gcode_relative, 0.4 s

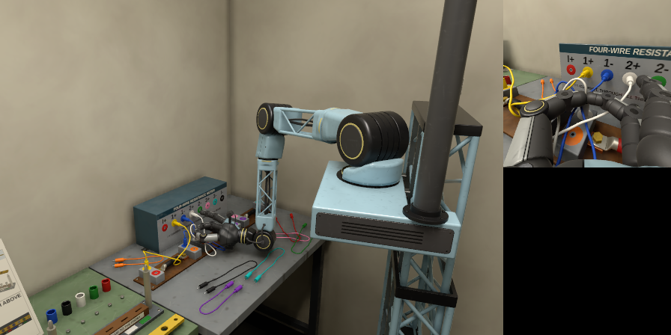R 682 -276 82, 100 7 3, 7 -100 0, 0, tips 0 -12 159, 30 94 176, 0 7 162, -30 95 176. Base. Camera 78 1042 832, 26 -91 -32, -96 -28 1

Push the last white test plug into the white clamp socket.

G91 G1 X-1.8 Y-1.3 Z5.3
